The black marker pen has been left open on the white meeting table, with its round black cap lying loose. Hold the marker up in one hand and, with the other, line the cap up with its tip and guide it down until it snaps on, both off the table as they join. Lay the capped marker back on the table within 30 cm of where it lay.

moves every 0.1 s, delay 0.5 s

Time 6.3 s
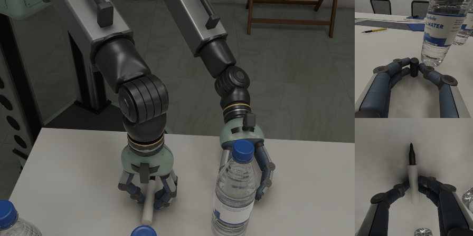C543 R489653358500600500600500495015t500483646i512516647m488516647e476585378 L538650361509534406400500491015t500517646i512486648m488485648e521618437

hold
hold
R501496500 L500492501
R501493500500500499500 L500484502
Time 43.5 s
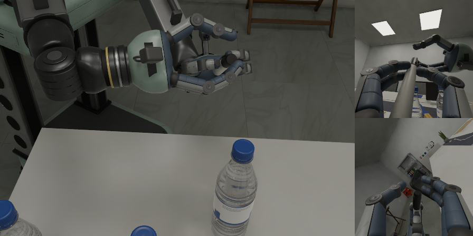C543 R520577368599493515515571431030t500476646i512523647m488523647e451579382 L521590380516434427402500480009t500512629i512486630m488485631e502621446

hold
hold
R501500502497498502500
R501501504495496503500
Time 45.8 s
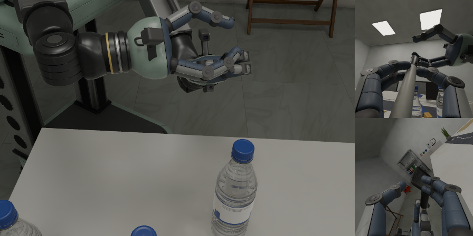C543 R520576374598497518516567428031t500476646i512523647m488524647e450577386 L521591381516434426402499480010t500512629i512487630m488485630e502622447

R500507509
R500508509 Lt500493496m500507497
Rm500496499
hold
R501505507m500496499
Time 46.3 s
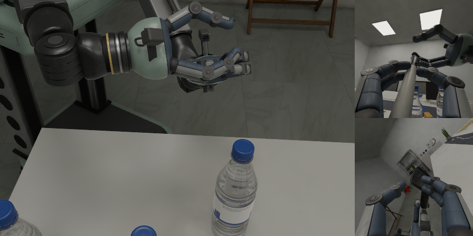C543 R520576374598496518516567428031t500476646i512523647m488524647e450577386 L521592381516434426402499479009t500512629i512487630m488485630e502622447

Rm500495499
hold
R501504506m500495498
R501502503
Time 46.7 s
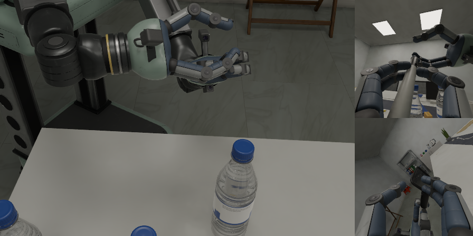C543 R520577375598496518516567427031t500476646i512523647m488524647e450578387 L521592382516434426402499479009t500512629i512487630m488485630e502622448

R501498500m500495498
R502494496
R502492493m500495499
R502493490
R501496490
R501498492m500499500 Lt500494497i500505498m500506497
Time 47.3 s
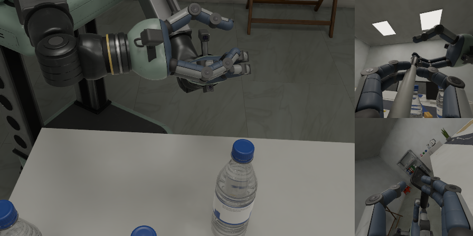C543 R520577375598496518516567427030t500476646i512523647m488524646e450578387 L521592382516434427402499479009t500512629i512487630m488485631e502622448

Rm500503501 Lt500496497i500504498m500505497
hold
Rm500503501
hold
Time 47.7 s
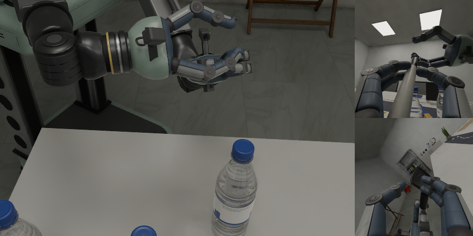C543 R520575372598497519516568428029t500476646i512523647m488520646e451576384 L521590380516434427402499480009t500512629i512487630m488484631e502621446

hold
R500501498m500501500
R500504496501501499500
R500510495503502498500
R501515498504503497500
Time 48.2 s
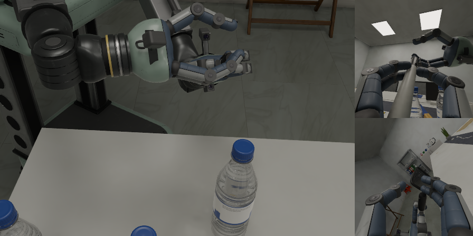C543 R520575370598497519516568429030t500476646i512523647m488522647e451576382 L521590380516434427402500480009t500512629i512487630m488485631e502621446

R500519504504503498500
R500519511504503498500
R500517515503503499500
R500513515502502499500
R500510512502501499500
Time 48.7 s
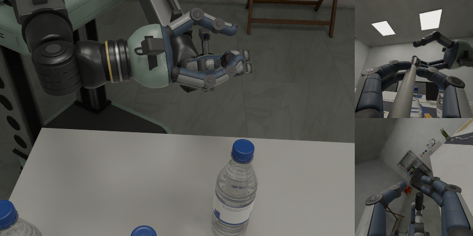C543 R520578369598495517516570430030t500476646i512523647m488523647e451580382 L521590380516434427402500480009t500512629i512487630m488485631e502621446

R500507509
R500504506
hold
hold
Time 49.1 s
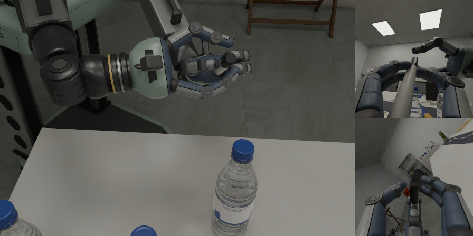C543 R520584373599492514515572432030t500476646i512523647m488523647e450586388 L521590380516434427402500480009t500512629i512487630m488485631e502621446

hold
Rt500506500i500495500m500495500
hold
Ri500495500m500495500
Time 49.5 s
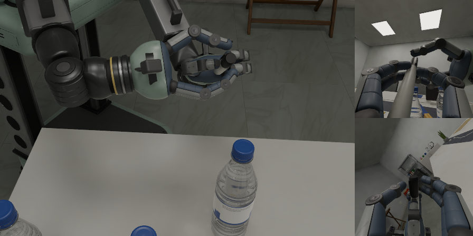C543 R520586375599491513515573433030t500476646i512523647m488523647e450588390 L521590380516434427402500480009t500512629i512487630m488485631e502621446

Rt500506500i500495500m500495500
Rt500505500i500495500m500495500
Rt500505500i500495500m500495500
Rt500501500i500499500m500499500
Rt500506497i500496498m500496498
Rt500512494i500492496m500491496
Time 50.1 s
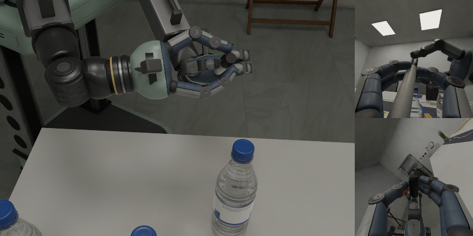C543 R520586375599491513515573433021t500481646i512519647m488519647e450588390 L521590380516434427402500480009t500512629i512487630m488485631e502621446

Rt500516492i500488495m500488495
Rt500515494
R500498500
R500498499
R500497498
hold
Lt500494497m500506497
R500498499 Li500505497m500507496
Lt500493496
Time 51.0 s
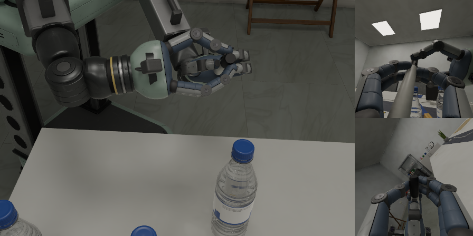C543 R520586375599491513516573433012t500486645i512515646m488515646e450588390 L521590380516434427402500480009t500512629i512488630m488485631e502621446

hold
Lt500492495i500506497m500508496
Lt500494497i500505498m500506497
Lt500498499i500502499m500502499
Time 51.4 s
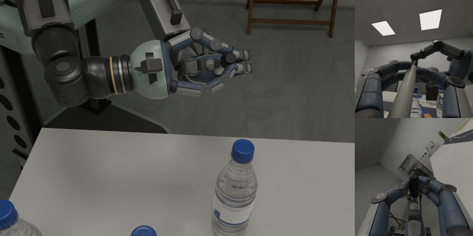C543 R520586375599491514516573433012t500486645i512515646m488515646e450587389 L521590380515434427402500480009t500512629i512488630m488485631e502621446

Lt500501500i500499500m500499500
Lt500503500i500496500m500496500
Lt500506500i500494500m500494500
Lt500518500i500486499m500485499
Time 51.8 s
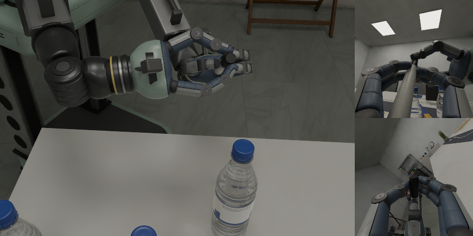C543 R520586375599491514516573433012t500486645i512515646m488515646e450587389 L521590380515434427402500480009t500512629i512488630m488485631e502621446

Lt500515501i500486500m500488499
Li500490500m500493499
Lt500503501m500499500
hold
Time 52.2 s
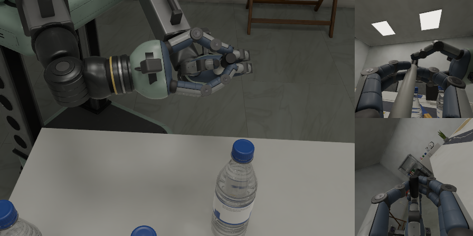C543 R520585374599491513516573433012t500486645i512515646m488515646e450587389 L521590380516434427402499480013t500514630i512486630m488483631e502621446

Lt500499499
hold
L500499502
L500501508
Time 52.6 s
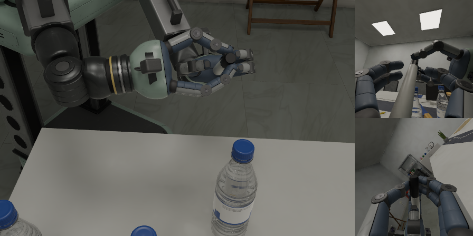C543 R520585374599491513515573433012t500486645i512515646m488515646e450587389 L521590380516434427402500480041t500530631i512473630m488471630e502621446

R500500500 L499503516
R495503500499500504500 L498502529
R490508499498499509500 L497500539
R483513498496499516500 L498496549
R479517496495498520500 L501492552
R477520496494498522500 L507491549
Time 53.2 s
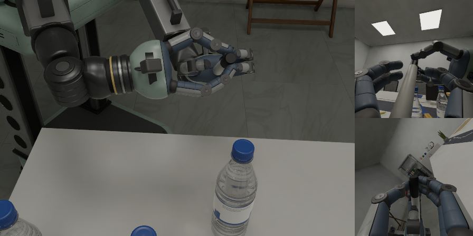C543 R520585374599491513515573433012t500486645i512515646m488515646e450587389 L521591381516434427402500480040t500529629i512472630m488472631e502621448

R477522496494497523500 L511492541
R478523496494497524500 L514496530
R479523496494497524500 L513498520
R480523497494498524500 L509499510
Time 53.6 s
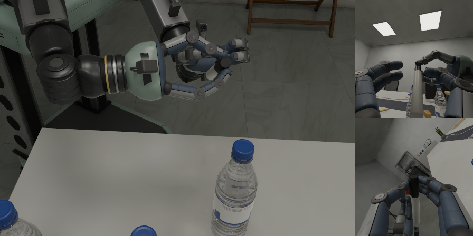C543 R517588374599500514510573432012t500486645i512515646m488515646e448585388 L520591392516434426402500480040t500529629i512472630m488472631e500621458

R482524497494498523500 L505499504
R483524497494498523500
R484525497495497524500
R485526498495497524500
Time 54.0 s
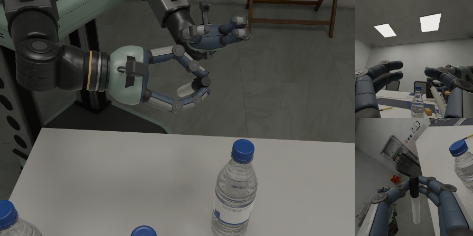C543 R508597372594531516491567426012t500486645i512515646m488515646e443577386 L523589408516434426402500480040t500529629i512472630m488472631e503618473

R487526498494497524500
R488527498494498523500
R489527499494498523500
R490528499494498524500
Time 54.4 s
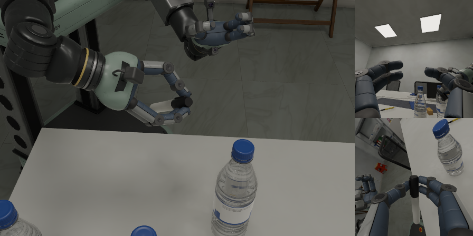C543 R502606371583553515477558422012t500486645i512515646m488515646e443573385 L525589410516434426402500480040t500529629i512472630m488472631e504618474

R491528499494497524500
R492529499494497524500
R493530499495497523500
R495531500494498523500
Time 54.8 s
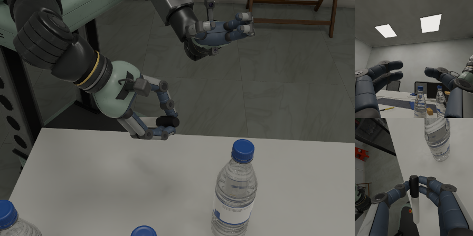C543 R496617370562577513464543417012t500486645i512515646m488515646e450570385 L525589410516434427402500480040t500529629i512472630m488472631e503618474

R496532499494498523500
R496532500494498521500
R497533500496498518500
R498531500497498514500
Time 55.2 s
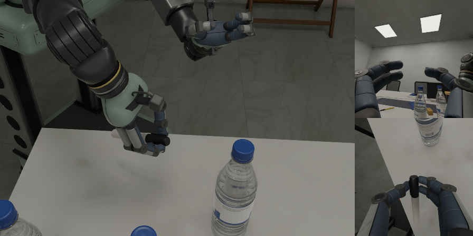C543 R492627369538592509457526414012t500486645i512515646m488515646e459572387 L525589410516434427402499480040t500529629i512472630m488472631e503618474

R498529500498499510500
R499525500498499507500
R499521501
R500517501499500502500
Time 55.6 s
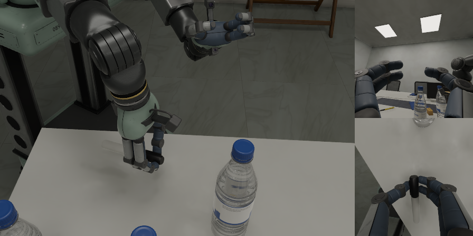C543 R490639369513599503455509411012t500486645i512515646m488515646e470578388 L525589410516434427402499480040t500529629i512472630m488472631e503618474

R500512501
R500507500
hold
hold
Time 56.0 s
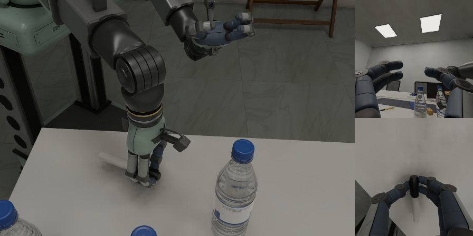C543 R489648369502600501455502411012t500486645i512515646m488515646e474584389 L525589410516434427402499480040t500529629i512472630m488472631e503618474

hold
Rt500507497i500494498m500494498
Rt500499500i500499500m500499500
Rt500498500i500502500m500502500
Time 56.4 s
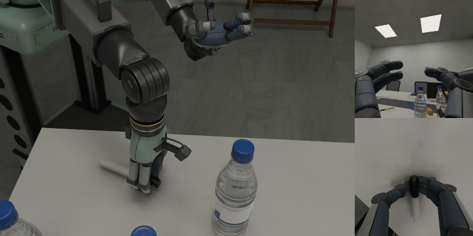C543 R489653369500600500455500411012t500486645i512515646m488515646e475589389 L525589410516434427402500480040t500529629i512472630m488472631e503618474

Rt500496500i500504500m500504500
Rt500490500i500510500m500510500
Rt500489500i500510500m500511500
Rt500489500i500506500m500511500
Rt500494500i500503500m500508500
R501496500t500499500m500506500
R500490501t500502500m500503500
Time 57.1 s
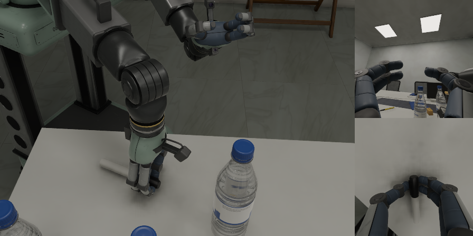C543 R489653369500600500455500411020t500481645i512519646m488519646e475589389 L525589410516434427402500480040t500529629i512472630m488472631e503618474

R500480502m500498500
R498470503t500502500m500495500
R497462505
R495459508
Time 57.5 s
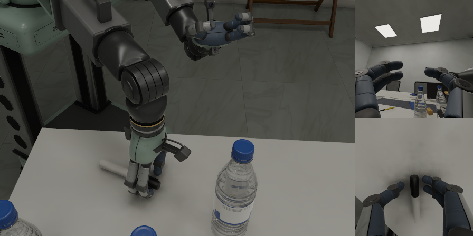C543 R489653369500600500455500411038t500471645i512525646m488529646e475589389 L525589410516434427402500480040t500529629i512472630m488472631e503618474

R494463510
R494471510
R495482507
R497491504
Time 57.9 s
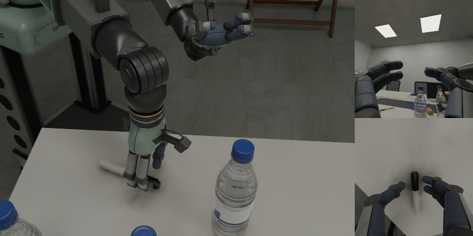C543 R489646369500600500455500411036t500473645i512525646m488527646e475584390 L525589410516434427402500480040t500529629i512472630m488472631e503618474

hold
hold
hold
hold
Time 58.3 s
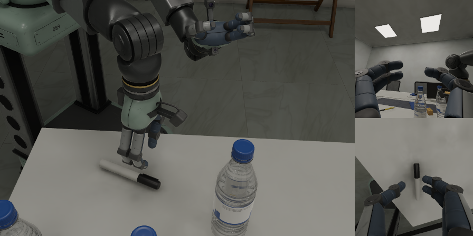C543 R487634373500600500455500411034t500474645i512525646m488526646e472573393 L525589410516434427402500480040t500529629i512472630m488472631e503618474

hold
hold
hold
hold
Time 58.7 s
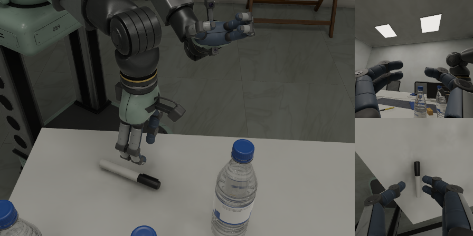C543 R486633373500600500455500411034t500474645i512525646m488525646e472573393 L525589410516434427402500480040t500529629i512472630m488472631e503618474

hold
hold
hold
hold
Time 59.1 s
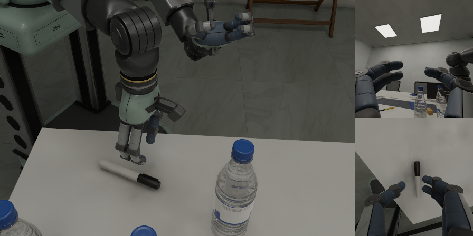C543 R486633373500600500455500411034t500474645i512525646m488525646e472573393 L525589410516434427402500480040t500529629i512472630m488472631e503618474

hold
hold
hold
hold
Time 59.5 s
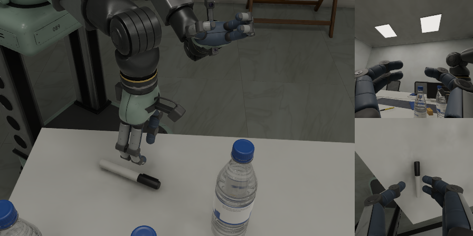C543 R486633373500600500455500411034t500474645i512525646m488525646e472573393 L525589410516434427402500480040t500529629i512472630m488472631e503618474

done
